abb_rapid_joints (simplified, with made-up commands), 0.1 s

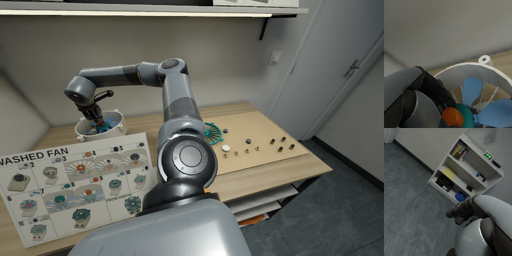R joints -67 102 85 144 84 -67 57, 436 -267 267, -1 0 -100, 100 1 -1, 96, tips 17 -13 122, 29 106 123, 6 107 125, -18 107 121. L joints 81 96 111 82 -82 -55 -42, -250 693 170, 2 0 -100, 57 -82 1, 26, tips 17 -23 124, 25 -66 125, 6 -65 125, -13 -40 67. Torso joints 587. Base. Head 76 40. Camera 71 83 552, 19 75 -64, 97 -24 0
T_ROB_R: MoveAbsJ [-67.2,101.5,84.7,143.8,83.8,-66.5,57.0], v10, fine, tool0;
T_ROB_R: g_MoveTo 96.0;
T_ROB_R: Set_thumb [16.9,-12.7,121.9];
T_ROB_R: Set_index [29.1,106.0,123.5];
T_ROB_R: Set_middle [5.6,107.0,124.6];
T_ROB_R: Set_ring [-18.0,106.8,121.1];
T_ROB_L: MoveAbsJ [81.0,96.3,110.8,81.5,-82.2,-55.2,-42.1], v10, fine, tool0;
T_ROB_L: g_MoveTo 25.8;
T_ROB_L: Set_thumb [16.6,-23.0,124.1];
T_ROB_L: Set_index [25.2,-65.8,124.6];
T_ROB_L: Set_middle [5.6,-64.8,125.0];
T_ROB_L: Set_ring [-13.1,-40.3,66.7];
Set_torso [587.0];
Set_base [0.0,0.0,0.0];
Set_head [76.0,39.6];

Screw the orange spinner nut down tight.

T_ROB_R: MoveAbsJ [-67.1,101.5,84.7,143.8,83.8,-66.6,57.1], v10, fine, tool0;
T_ROB_R: Set_thumb [16.8,-12.7,121.9];
T_ROB_R: Set_index [29.1,105.9,123.5];
T_ROB_L: MoveAbsJ [83.1,105.9,109.0,74.5,-74.7,-69.9,-70.9], v400, fine, tool0;
T_ROB_L: g_MoveTo 9.1;
T_ROB_L: Set_thumb [17.6,-40.2,120.1];
T_ROB_L: Set_index [24.7,-59.9,123.2];
T_ROB_L: Set_middle [5.6,-59.8,122.6];
T_ROB_L: Set_ring [-13.1,-40.3,63.7];
